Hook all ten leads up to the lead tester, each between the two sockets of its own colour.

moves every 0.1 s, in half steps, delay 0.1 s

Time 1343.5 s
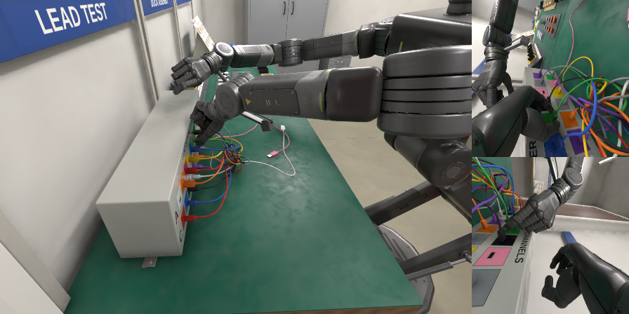C534 R453559417417542463521463410006t517532606i518562608m506543574r490540566l479539559e550551501 L473583396441581501504505400010t518471624i516437625m506455563r490458557l478459552e555524319

L524500503494500506500m500500506r500501505e505464503
L526498503494500508500t499500500m500500505r500500504l500500502e504456507
L526498503496500507500m500500502r500499503l500500502
L521498500m500500502r500500502
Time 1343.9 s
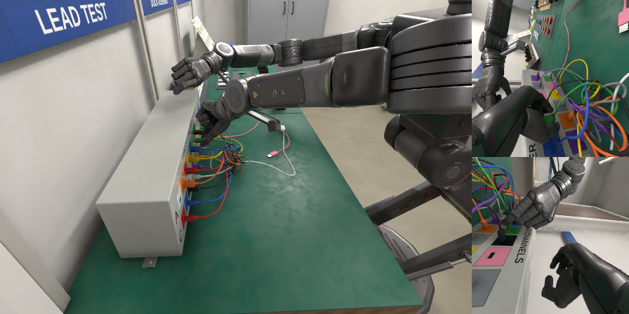C534 R453559417417542463521463410006t517532606i518562608m506543574r490540566l479539559e550551501 L477584396438578498504501400012t516472624i516433625m506457572r490460563l479461556e556518319

L515498500499500502500r500500502l500500502
L508498500
Ll501500502
hold
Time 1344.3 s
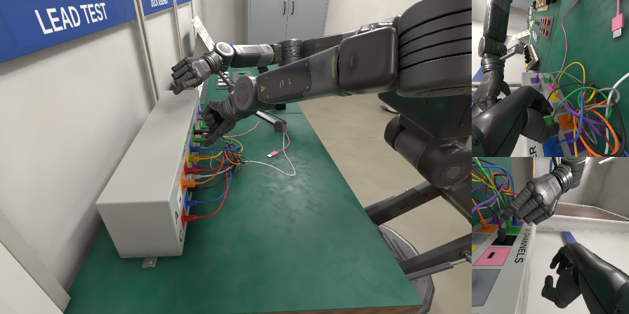C534 R453559418417542463521463410006t517532606i518562608m506543574r490540566l479539559e550551501 L479583396436577497504500400012t516472624i516434625m507457574r490460565l478461559e557513320

hold
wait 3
L504498501
hold
hold
